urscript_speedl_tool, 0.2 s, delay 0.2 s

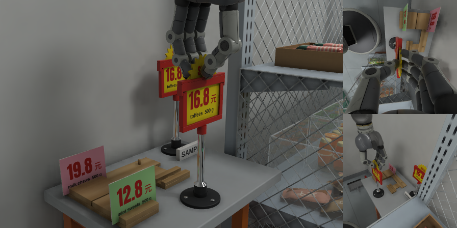R 56 98 654, -9 99 9, -72 -12 68, 0, tips 0 -11 176, 30 9 178, 0 9 178, -30 9 178. Base. Camera 363, 0 28 96, 100 0 0

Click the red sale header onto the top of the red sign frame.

speedl(in_tool([0.000, -0.003, 0.012, 0.00, 0.00, 0.00]), a=5)
rq_move(255)
set_thumb([0.000, 0.000, 0.000])
set_index([0.000, 0.000, 0.000])
set_middle([0.000, 0.000, 0.000])
set_ring([0.000, 0.000, 0.000])
set_base([0.000, 0.000, 0.00])
